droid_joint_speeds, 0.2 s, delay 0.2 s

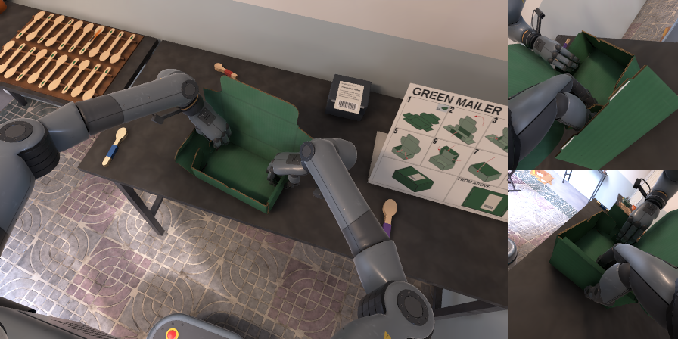R joints 53 48 -55 81 103 -63 -57, 622 -129 814, -4 3 -100, 6 100 3, 13, tips 16 32 123, 25 61 124, 6 61 125, -14 58 120. L joints 73 39 -75 61 117 -61 -85, 684 96 827, 19 1 -98, 27 96 6, 0, tips 17 -37 124, 24 -54 125, 6 -54 124, -13 -52 121. Torso joints 628. Base. Camera 209 -184 1659, 45 15 -88, 32 -95 0

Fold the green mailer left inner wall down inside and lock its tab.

[0.00, 0.00, 0.00, 0.00, 0.00, 0.00, 0.00, 0.89, 0.000, 0.000, 0.000, 0.000, 0.000, 0.000, 0.000, 0.000, 0.000, 0.000, 0.000, 0.000, 0.00, 0.00, 0.00, 0.00, 0.00, 0.00, 0.00, 1.00, 0.000, -0.015, -0.008, 0.000, 0.019, -0.009, 0.000, 0.007, -0.003, 0.000, 0.000, 0.000, 0.000, 0.000, 0.000, 0.00]
